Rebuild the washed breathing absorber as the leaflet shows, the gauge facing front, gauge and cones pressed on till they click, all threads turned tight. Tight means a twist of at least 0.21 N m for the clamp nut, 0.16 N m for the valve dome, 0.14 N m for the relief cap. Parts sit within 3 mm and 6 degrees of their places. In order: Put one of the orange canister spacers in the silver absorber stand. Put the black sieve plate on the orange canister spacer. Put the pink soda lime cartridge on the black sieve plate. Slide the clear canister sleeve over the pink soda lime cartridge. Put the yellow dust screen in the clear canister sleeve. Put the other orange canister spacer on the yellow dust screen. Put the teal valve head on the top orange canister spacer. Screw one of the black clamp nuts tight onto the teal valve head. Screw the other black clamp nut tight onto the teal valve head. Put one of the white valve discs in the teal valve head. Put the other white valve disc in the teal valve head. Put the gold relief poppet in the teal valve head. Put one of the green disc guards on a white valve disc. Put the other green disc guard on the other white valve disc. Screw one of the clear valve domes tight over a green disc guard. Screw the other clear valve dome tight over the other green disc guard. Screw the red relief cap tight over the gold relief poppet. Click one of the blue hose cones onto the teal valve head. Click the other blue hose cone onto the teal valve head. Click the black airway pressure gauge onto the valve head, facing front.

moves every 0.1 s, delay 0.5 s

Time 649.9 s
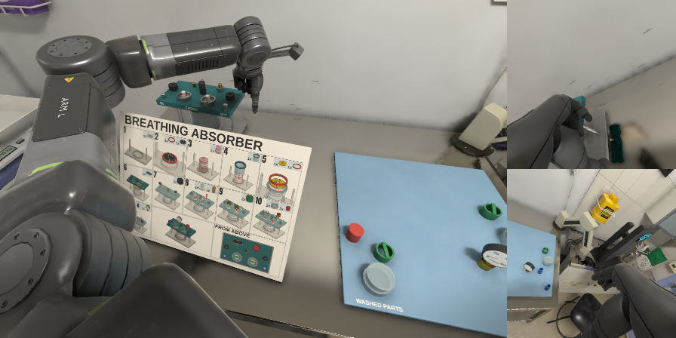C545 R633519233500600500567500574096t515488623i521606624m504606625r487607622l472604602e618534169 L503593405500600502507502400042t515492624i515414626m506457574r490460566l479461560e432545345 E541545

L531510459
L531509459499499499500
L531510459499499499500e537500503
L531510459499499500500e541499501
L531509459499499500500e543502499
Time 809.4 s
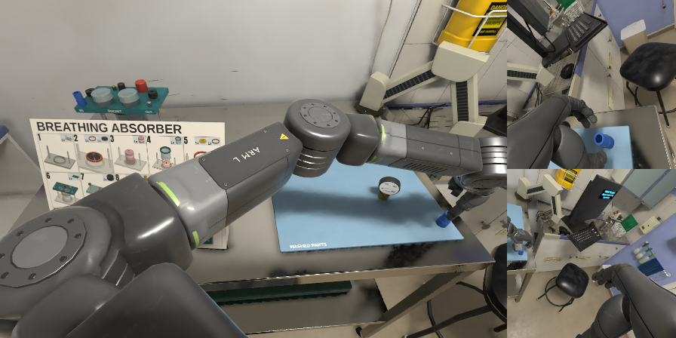C545 R633520233500600500567500574096t515488623i521606624m504606625r487607622l472604602e617534169 L621622330500600500415500448045t515483625i524423625m506423625r490460566l478460560e521562323 E541545

L498513503t500493500i500505500m500505500e500516497
L498516503m500505500
L498514502t500495500i500504500m500505500
L498507500t500495500i500504500m500505500
L498502500500501501500i500504500m500505500
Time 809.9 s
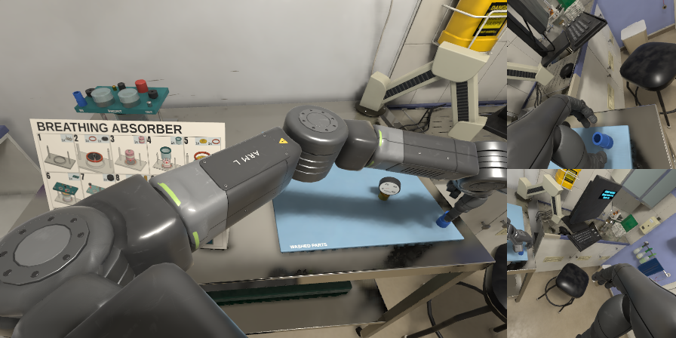C545 R633520233500600500567500574096t515488623i521606624m504606625r487607622l472604602e617534169 L621623330500600500415500448045t515483625i524423625m506423625r490460566l478460560e521564323 E541545

Lt500495500i500504500m500505500
L498499500500500500500t500495500i500504500m500505500
Lt500495500i500504500m500505500
Lt500495500i500504500m500505500
Lt499500500i500504500m500501500
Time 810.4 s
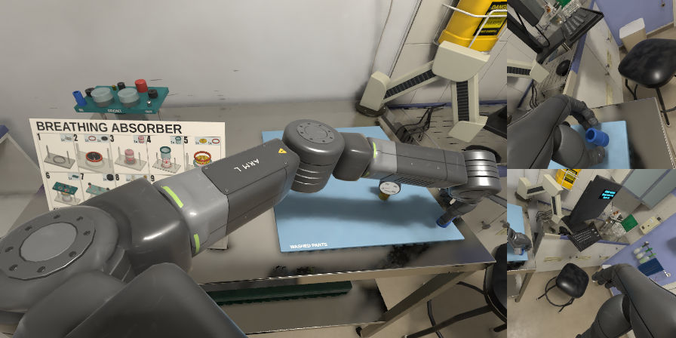C545 R633520233500600500567500574096t515488623i521606624m504606625r487607622l472604602e617534169 L621630331500600500414500449030t515475625i524429625m506430625r490460566l478460560e521569322 E541545

Li500504500
Li500505500
Lt500499499i500503500
Lt501492498i499501499m500503499
Lt502487497i499502499m500505498r500500497l501500498
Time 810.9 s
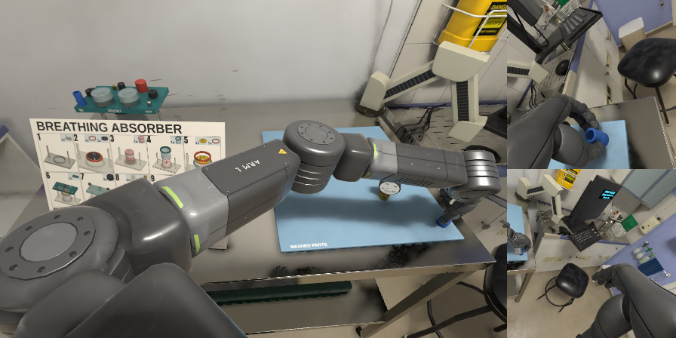C545 R633520233500600500567500574096t515488623i521606624m504606625r487607622l472604602e617534169 L621630331500600500414500449018t515469625i524436625m506437626r490460566l478460560e521569322 E541545

Lt502486496i499504498m500506497
Lt501490498m500505498r500500497l501500497
Lr500500497
Lt500492498r500500497l501500498
Lt500491497i499504499r500500497l500500498
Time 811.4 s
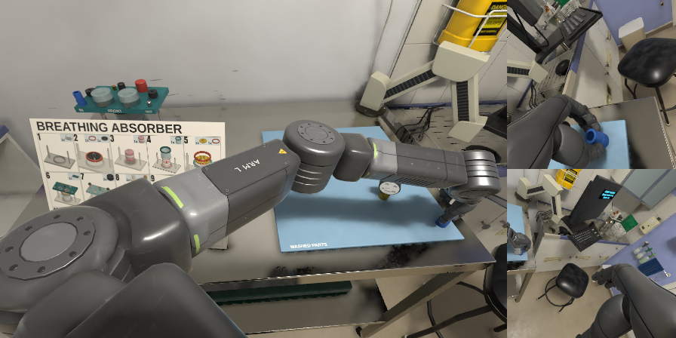C545 R633520233500600500567500574096t515488623i521606624m504606625r487607622l472604602e617534169 L621630331500600500414500449017t515470625i524439626m506437626r490460566l478460560e521569322 E541545

hold
Lr500499497l500500498
L499497500
L499488500r500499498l500499498
L498477500
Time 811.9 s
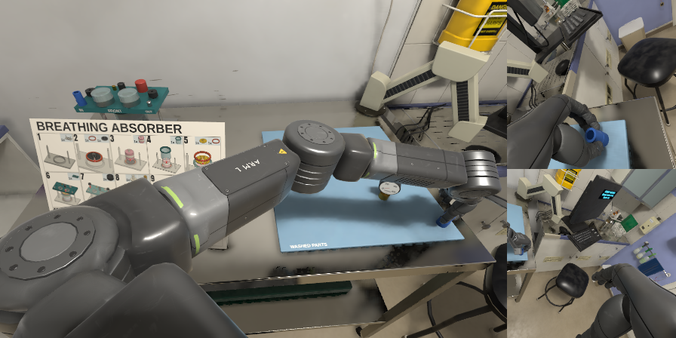C545 R633520233500600500567500574096t515488623i521606624m504606625r487607622l472604602e617534169 L621630331500600500414500449015t516468625i524438625m507438625r490460562l479460556e521569322 E541545

L495463501r500499498l500499498
L491453502
L483451506
L474455510500499500500r499498499l500499499e480475521
L465463514500498500500t499489497i499506498m499506498e469477526
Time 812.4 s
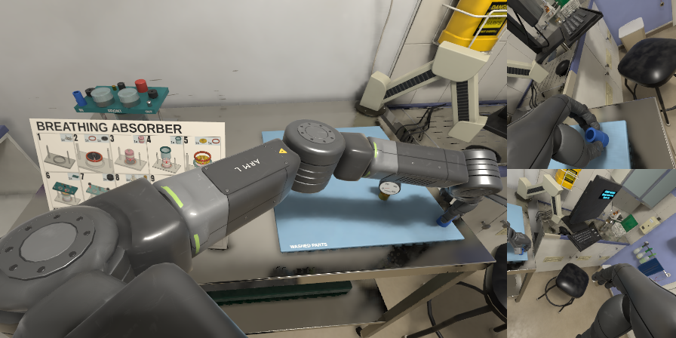C545 R633520233500600500567500574096t515488623i521606624m504606625r487607622l472604602e617534169 L621628331500600500414500449015t516468624i524438625m507438625r490459558l479460553e521569322 E541545

L457471518500497500500t500488497
L451483520499497501500
L451487521499497500500
L450493521500497500500t500488496
L448495522500497501500e453497519
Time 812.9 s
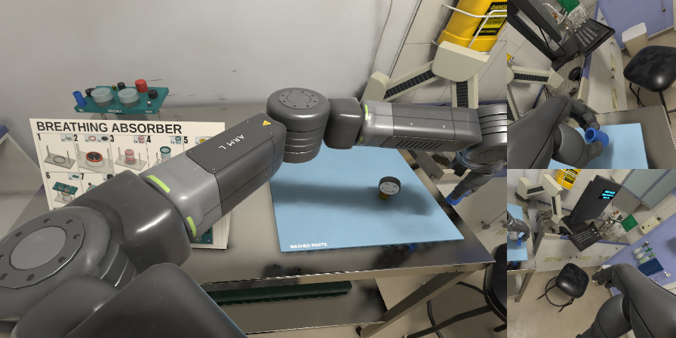C545 R633520233500600500567500574096t515488623i521606624m504606625r487607622l472604602e617534169 L615607333500600500414500449015t516468624i524438625m507438625r490458556l478459551e514558330 E541545

Re499497495 L449495521499497501500e453495515
L449495521499497500500e451497512
L449497521500497501500t500490498e451501509
Re501501503 L449493521500497500500t500489497e453499505
L449494522500496500500t500490497e453498502
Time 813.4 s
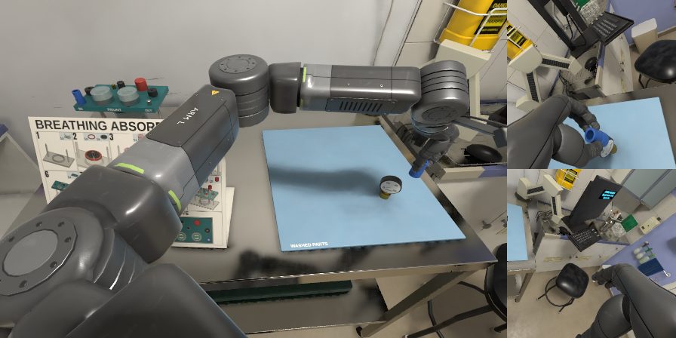C545 R633519233500600500567500574096t515488623i521606624m504606625r487607622l472604602e617533169 L591596344500600500417501444014t515467624i524438625m506438625r490457556l478458551e492552345 E541545

L449496521499497501500t500491497i500504499m500505498
L449493522500497501500t500490497
L449494521500497500500t500491498
L450495521500497500500i499504499
L449495521500497500500
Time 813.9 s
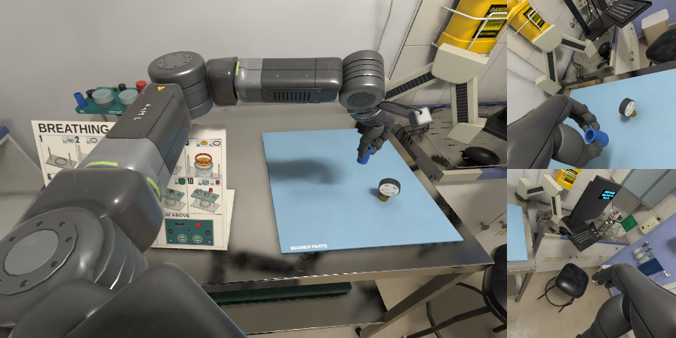C545 R633521233500600500567500574096t515488623i521606624m504606625r487607622l472604602e617535168 L564595356500600500421501439014t515468625i523439625m506438625r490457556l478458551e465552351 E541545

L450494520500497500500
L450494521499497500500e462500484
L451495521499497501500e464499483
L451495521500497501500e467500482
L450494521500497500500
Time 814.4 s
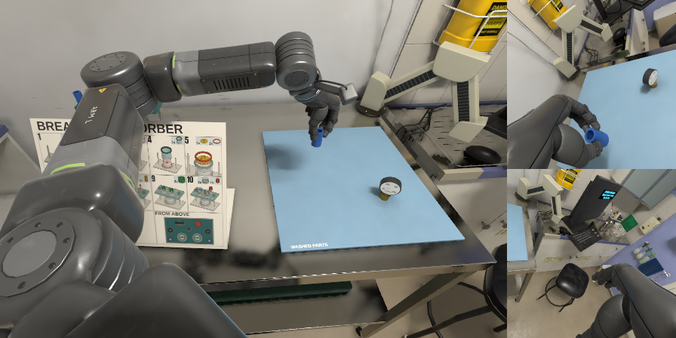C545 R633520233500600500567500574096t515488623i521606624m504606625r487607622l472604602e618534169 L538592368500600500424500434014t514468625i524439625m506438625r490457556l478458551e440553348 E541545

L450494521500496500500
L451495521500496500500
L451495521500497501500
L450495521500497501500
L450495521500497500500
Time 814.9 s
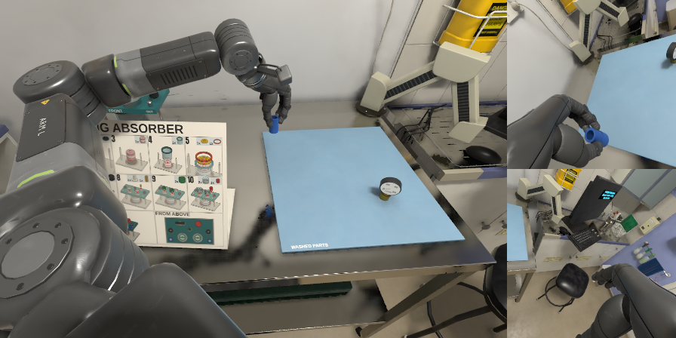C545 R633520233500600500567500574096t515488623i521606624m504606625r487607622l472604602e618534168 L511590380500600500428500430015t514468625i524439625m506438625r490457556l478458551e419553340 E541545

L451494521500497500500
L452494521500497500500
L451495521500497500500
L451495521500497501500
L451495521500496501500t501490497i499505499
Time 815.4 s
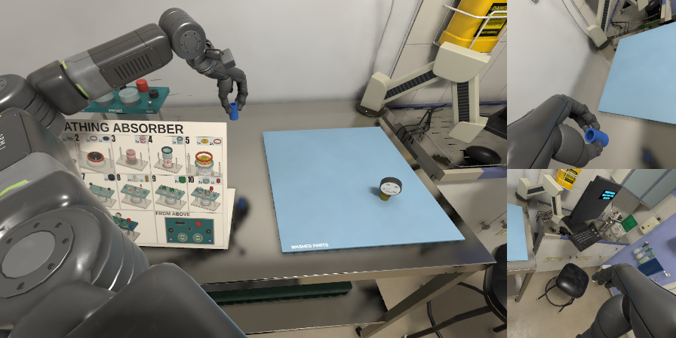C545 R633520233500600500567500574096t515488623i521606624m504606625r487607622l472604602e618534168 L485587392500600500433500426015t514468625i524439625m506438625r490457556l478458551e406555330 E541545

L452494521501496500500t501491497i499504499
L451494521501497500500
L451494521500497501500i499505498
L454494520500497501500t500489497
L456496519500497500500t500488497i499506498m500506498
